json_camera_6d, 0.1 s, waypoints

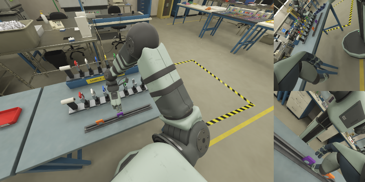R -107 99 562, 0 65 76, 21 74 -64, 26, tips 12 20 104, 20 59 106, 5 59 105, -8 34 55. L -458 500 161, -2 73 69, -20 67 -71, 30, tips 13 -18 104, 17 -60 105, 3 -60 105, -11 -61 103. Base. Head -41 50. Camera 602, 0 -64 -77
{"right": {"position": [-0.107, 0.099, 0.562], "rotation": [0.978, -0.159, 0.132, 0.207, 0.743, -0.637], "gripper": 0.026, "thumb": [0.012, 0.020, 0.104], "index": [0.020, 0.059, 0.106], "middle": [0.005, 0.059, 0.105], "ring": [-0.008, 0.034, 0.055]}, "left": {"position": [-0.458, 0.500, 0.161], "rotation": [0.980, 0.148, -0.131, -0.197, 0.671, -0.715], "gripper": 0.030, "thumb": [0.013, -0.018, 0.104], "index": [0.017, -0.060, 0.105], "middle": [0.003, -0.060, 0.105], "ring": [-0.011, -0.061, 0.103]}, "base": [0.000, 0.000, 0.000], "head": [-0.715, 0.880]}

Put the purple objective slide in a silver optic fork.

{"right": {"position": [-0.109, 0.119, 0.563], "rotation": [0.943, -0.251, 0.216, 0.332, 0.720, -0.610], "gripper": 0.026, "thumb": [0.013, 0.020, 0.104], "index": [0.020, 0.059, 0.106], "middle": [0.005, 0.059, 0.105], "ring": [-0.008, 0.034, 0.055]}, "left": {"position": [-0.458, 0.499, 0.161], "rotation": [0.979, 0.152, -0.138, -0.205, 0.670, -0.714], "gripper": 0.029, "thumb": [0.012, -0.018, 0.104], "index": [0.017, -0.060, 0.105], "middle": [0.003, -0.061, 0.106], "ring": [-0.011, -0.061, 0.102]}, "base": [0.000, 0.000, 0.000], "head": [-0.715, 0.880]}
